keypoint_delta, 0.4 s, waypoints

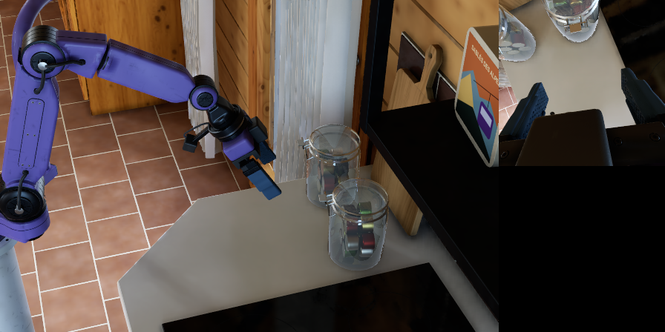R 32 959 1196, 53 85 3, 7 0 -100, 94. Camera 1173, 0 62 79, 100 0 0

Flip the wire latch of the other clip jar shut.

R499499499499499502500500502
